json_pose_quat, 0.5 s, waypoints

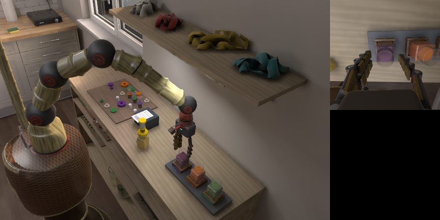R 548 -411 143, 0 0 -100, 1 -100 0, 68. Base. Camera -130 -1107 1112, 50 63 -60, 79 -61 2
{"arm": {"position": [0.548, -0.411, 0.143], "rotation": [0.000, -1.000, -0.004, 0.000], "gripper": 0.068}, "base": [0.000, 0.000, 0.000]}

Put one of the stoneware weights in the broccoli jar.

{"arm": {"position": [0.558, -0.381, 0.168], "rotation": [0.005, -1.000, 0.001, -0.001], "gripper": 0.033}, "base": [0.001, 0.000, 0.000]}
